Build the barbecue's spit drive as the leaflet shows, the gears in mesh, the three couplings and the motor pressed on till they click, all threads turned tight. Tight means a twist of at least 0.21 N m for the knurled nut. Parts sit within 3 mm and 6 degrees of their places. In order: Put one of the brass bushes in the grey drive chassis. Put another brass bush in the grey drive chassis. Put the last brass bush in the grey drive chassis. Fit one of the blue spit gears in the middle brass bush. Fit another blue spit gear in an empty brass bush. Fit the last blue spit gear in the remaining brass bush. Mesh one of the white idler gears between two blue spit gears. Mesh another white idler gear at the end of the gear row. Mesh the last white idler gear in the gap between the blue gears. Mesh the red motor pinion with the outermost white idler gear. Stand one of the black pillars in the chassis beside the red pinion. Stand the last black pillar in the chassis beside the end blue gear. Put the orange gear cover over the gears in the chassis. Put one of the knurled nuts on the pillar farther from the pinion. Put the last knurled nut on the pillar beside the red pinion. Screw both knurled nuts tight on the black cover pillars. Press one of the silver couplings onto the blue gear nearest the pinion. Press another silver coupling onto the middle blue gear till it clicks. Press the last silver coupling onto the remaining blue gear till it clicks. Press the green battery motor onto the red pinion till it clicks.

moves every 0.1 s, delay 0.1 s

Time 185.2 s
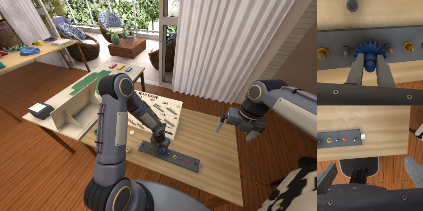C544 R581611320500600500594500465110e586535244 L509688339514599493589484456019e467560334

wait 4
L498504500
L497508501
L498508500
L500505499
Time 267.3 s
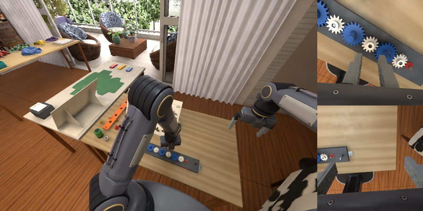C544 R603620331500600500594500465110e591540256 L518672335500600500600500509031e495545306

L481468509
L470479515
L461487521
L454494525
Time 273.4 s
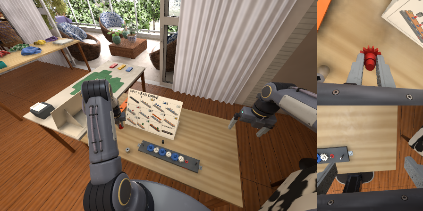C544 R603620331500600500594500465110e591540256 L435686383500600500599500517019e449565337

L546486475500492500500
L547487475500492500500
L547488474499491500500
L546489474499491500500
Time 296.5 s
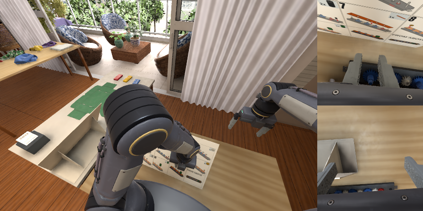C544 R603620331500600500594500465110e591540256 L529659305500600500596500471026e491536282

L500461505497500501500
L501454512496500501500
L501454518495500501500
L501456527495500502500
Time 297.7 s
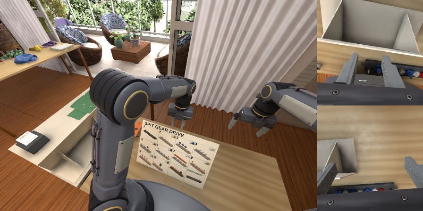C544 R603620331500600500594500465110e591540256 L525631347494598481596500471038e485539302

L478530539496500501500e515522534
L477535534496500502500
L478538529496500502500
L478542525496500501500
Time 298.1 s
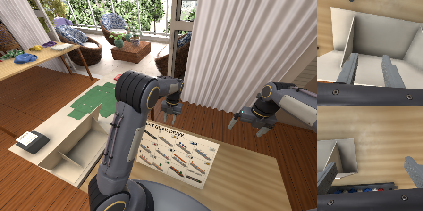C544 R603620331500600500594500465110e591540256 L516645362492596474596500471038e490549316

L480545522496500501500
L482547518496500501500
L484548514496500501500
L486550511496500501500
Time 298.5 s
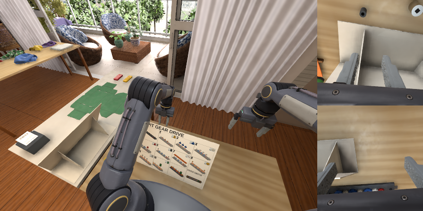C544 R603620331500600500594500465110e591540256 L508664370490594468596500471038e492562330

L489550508497500501500
L493546505497500501500
L496538502497500501500
L497530500498500501500
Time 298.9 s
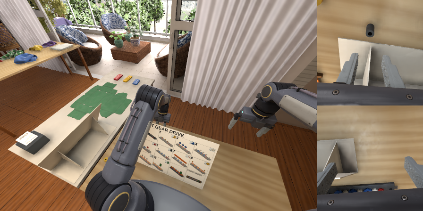C544 R603620331500600500594500465110e591540256 L505684373488592462596500471038e494577339

L498522499499500500500
L499511500
L500503499500500500500
L500499499
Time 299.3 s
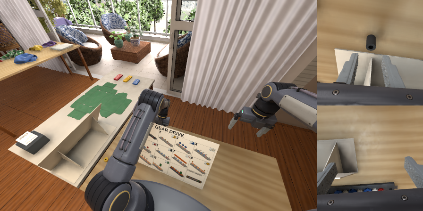C544 R603620330500600500594500465110e591540256 L505690373488591461596500471038e495582341

hold
L499500500
L499507500
L499514499
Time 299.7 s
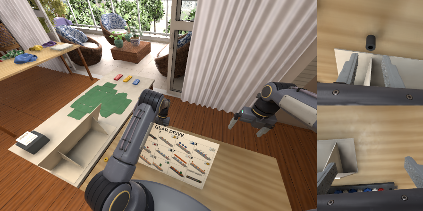C544 R603620331500600500594500465110e591540256 L505691373488591461596500471038e495583341

L500519498
L500518499e505516504
L500514499e505513503
L500509499
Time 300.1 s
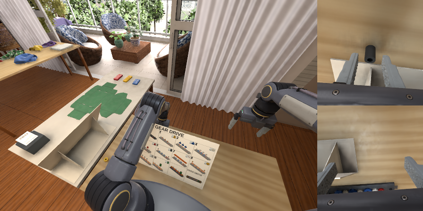C544 R603620331500600500594500465110e591540256 L505698372488591461596500471038e496588343

hold
hold
L499499500
L499499499500500500462
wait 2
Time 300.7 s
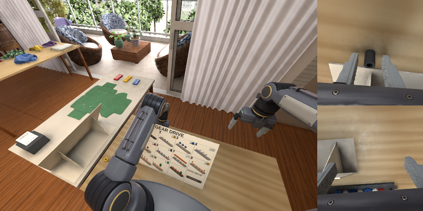C544 R603620331500600500594500465110e591540256 L505700372488591461596500471038e496589343

hold
hold
hold
hold
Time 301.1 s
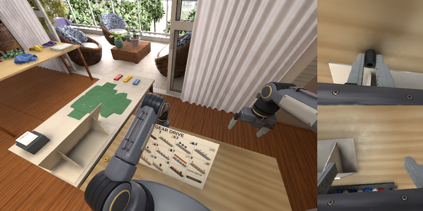C544 R603620331500600500594500465110e591540256 L505700372488591461596500471017e496589343

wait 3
L499490500
L499478500
L500467499
L500461498
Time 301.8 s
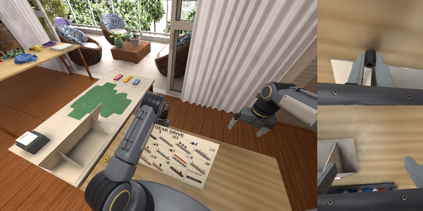C544 R603620330500600500594500465110e591540256 L505694373488591461596500471017e496583341

L499456499
L499452499
L500448499
L500446499
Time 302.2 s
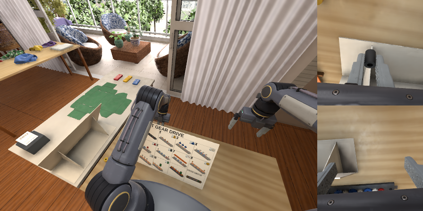C544 R603620331500600500594500465110e591540256 L505675373488592461596500471017e493571336

L499444499
L499445499
L499444499e494479484
L499445498e495481484
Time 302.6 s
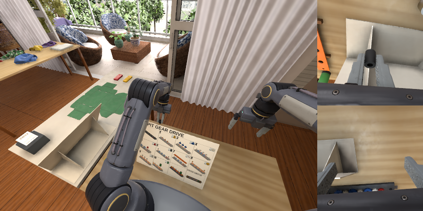C544 R603620331500600500594500465110e591540256 L505652372488591461596500471017e489560329

L499448495
L497452491
L495463482
L493474474
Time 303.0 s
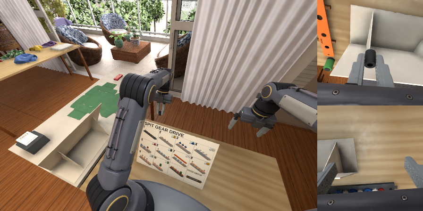C544 R603620331500600500594500465110e591540256 L504631370488592462596500471017e485551321

L491483462
L488490454
L487494448
L487496446
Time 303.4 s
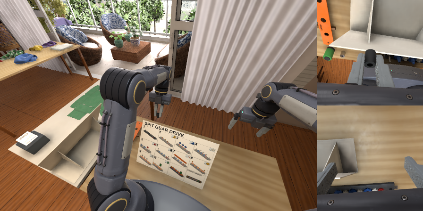C544 R603620331500600500594500465110e591540256 L500625354488591461596500471017e476540308

L487499446
L486500446
L487502449
L488504452
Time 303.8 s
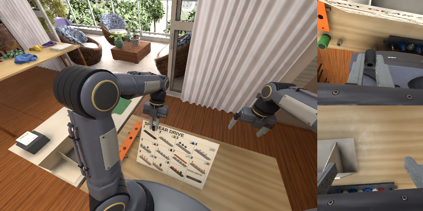C544 R603620331500600500594500465110e591540256 L495625331488591461596500471017e463533295

L491509462
L493515471
L496526483
L497537490e519502509
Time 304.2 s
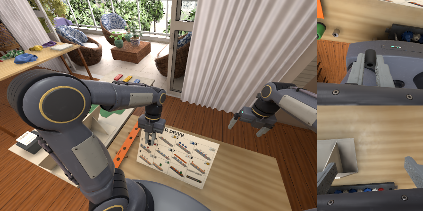C544 R603620331500600500594500465110e591540256 L492630317488591461596500471017e457533291

L498546496e531505517
L499549498
L500544499
L500538499
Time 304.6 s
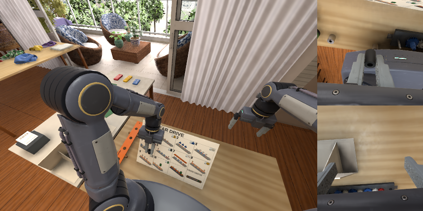C544 R603620331500600500594500465110e591540256 L491649316488591460596500471017e471535300

L499532500
L499524500
L499514499
hold
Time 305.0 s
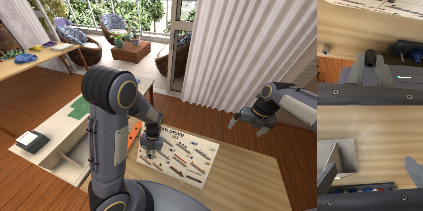C544 R603620331500600500594500465110e591540256 L491661316488591461596500471017e478540307

hold
hold
B498498500
B490493500
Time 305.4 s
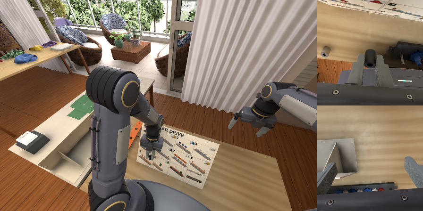C544 R603620331500600500594500465110e591540256 L491662316488591461596500471017e478540306

B479486500
B468478500
B459471500
B453467500
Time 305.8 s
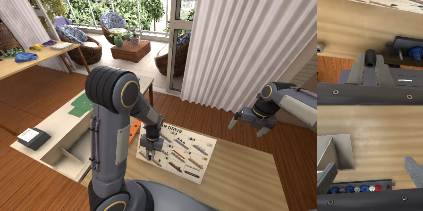C545 R603620330500600500594500465110e592539252 L491662315488591461596500471017e478539303

B448464500
B447464500
B448464500
B453467500
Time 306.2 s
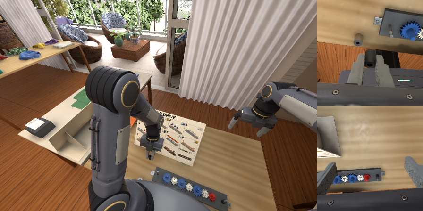C544 R603620331500600500594500465110e592540254 L491662316488591461596500471017e478539304

B458470500
B467477500
B477484500
B488492500
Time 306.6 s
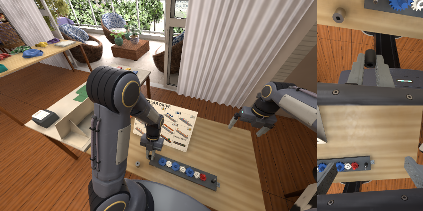C544 R603620331500600500594500465110e591540256 L491662316488591461596500471017e478540307

hold
hold
hold
hold
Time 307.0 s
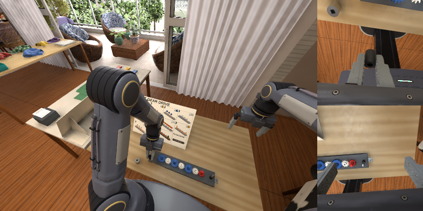C545 R603620331500600500594500465110e591540256 L491662316488591461596500471017e478540306

L500502500500504500500
R499499499 L500505504500508500500
L501508508500512500500
L501510510500516500500
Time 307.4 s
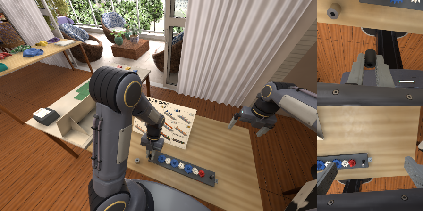C544 R603620331500600500594500465110e591540256 L491663317485591462593500464017e480541309

L501513513501519500500
L501515514501521500500
L502516515500523500500
L502516516500524500500
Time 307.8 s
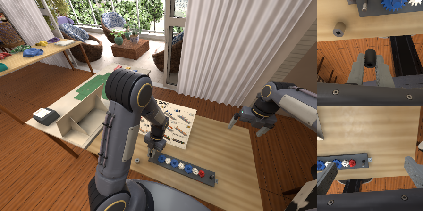C544 R603620331500600500594500465110e591540256 L492669323475591468579500439017e487546314

L502516516501524500500
L503516515501523499500
L502514512500520499500
L502512510500517500500
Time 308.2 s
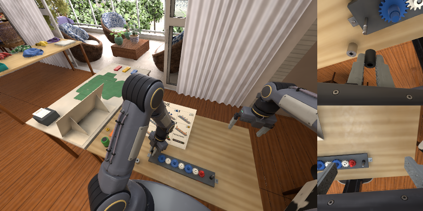C544 R603620331500600500594500465110e591540256 L493676329466591478555500416017e494551317

L501509507501513500500
L500506504501509500500
L499503502
hold
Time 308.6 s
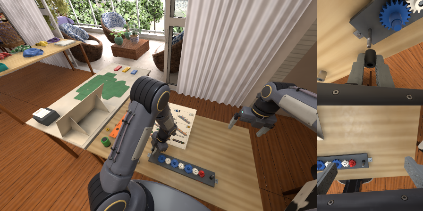C544 R603620331500600500594500465110e591540256 L494680332462591484540501408017e497554318

L499500500500500500500
hold
hold
L499502499
L498505499
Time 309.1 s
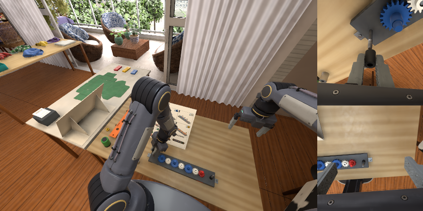C544 R603620331500600500594500465110e591540256 L494680332462591485539501408017e497554318

L498506500
L498505500
L499504500
L499503499
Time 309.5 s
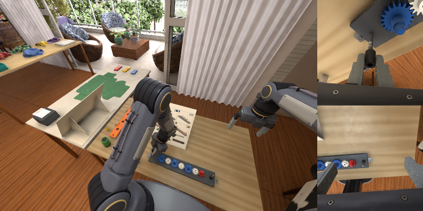C544 R603620331500600500594500465110e591540256 L493683333462591484539501408017e498556319

L499502499
hold
hold
hold
L499505499
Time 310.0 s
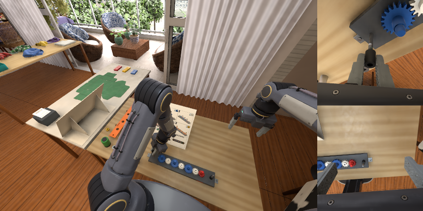C544 R603620331500600500594500465110e591540256 L493683333462591485539501408017e499556320

L499511499
L499514499
L499514499
L499513499
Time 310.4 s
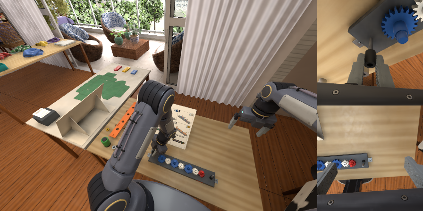C544 R603620331500600500594500465110e591540256 L493688333462591484539501408017e501560322

L499514499
L499514499
L499513499
L499509499
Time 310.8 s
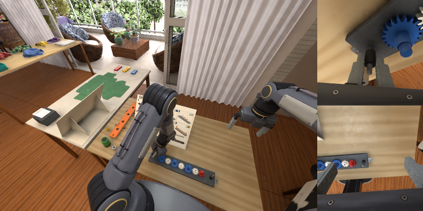C544 R603620331500600500594500465110e591540256 L493694333462591485539501408017e504565324

L499505499
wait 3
L499500499500500500510
L499500499500500500509
hold
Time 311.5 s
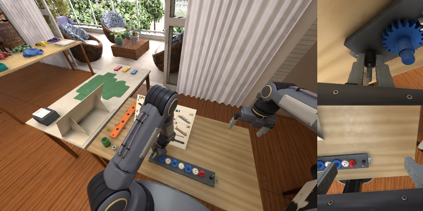C544 R603620331500600500594500465110e591540256 L493696333462591485539501408017e505566325

hold
hold
hold
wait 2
L500490499
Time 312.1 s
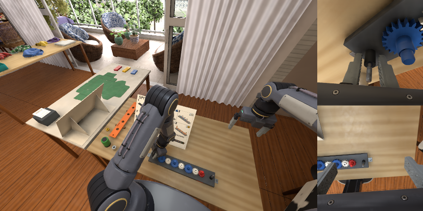C544 R603620331500600500594500465110e591540256 L493696332462591484539501408026e505566325

L500480499
L499471500
L498468500
L493470503500498499500
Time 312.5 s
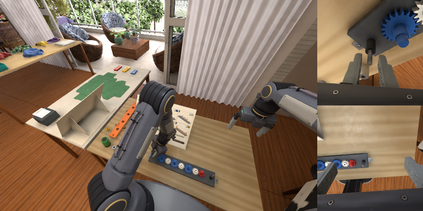C544 R603620331500600500594500465110e591540256 L493685333463591485539501408026e499558321

L486474508501495498540
L475478516501492496540
L466480522502491496540e464485501
L462483527502490496540e464489502
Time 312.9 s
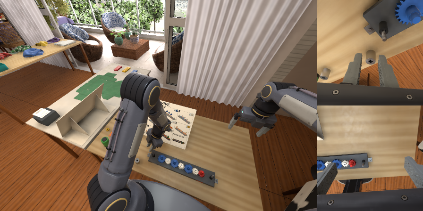C544 R603620331500600500594500465110e591540256 L484676339468593483548500412026e486550320

L460485530503490496540
L460489533503490495536
L460490535504490495500
L463493536504489496500
